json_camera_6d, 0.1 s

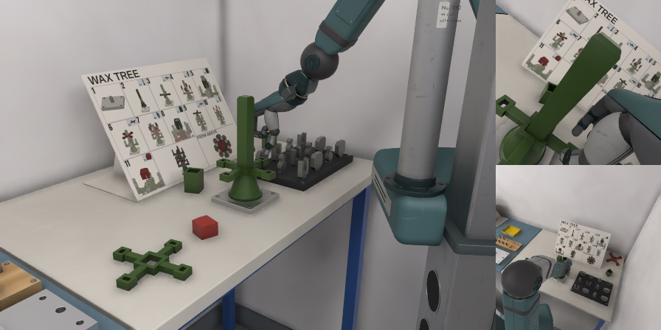R 25 -36 1028, -10 95 28, -77 -25 58, 11, tips 16 28 124, 16 66 125, 6 43 73. Base. Camera 1220, 1 -94 -34
{"arm": {"position": [0.025, -0.036, 1.028], "rotation": [-0.625, 0.162, -0.764, -0.774, -0.251, 0.581], "gripper": 0.011, "thumb": [0.016, 0.028, 0.124], "index": [0.016, 0.066, 0.125], "middle": [0.006, 0.043, 0.073]}, "base": [0.000, 0.000, 0.000]}

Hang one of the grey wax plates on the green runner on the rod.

{"arm": {"position": [0.055, -0.053, 1.053], "rotation": [-0.624, 0.233, -0.746, -0.782, -0.197, 0.592], "gripper": 0.008, "thumb": [0.015, 0.031, 0.123], "index": [0.016, 0.063, 0.125], "middle": [0.006, 0.043, 0.073]}, "base": [0.000, 0.000, 0.000]}
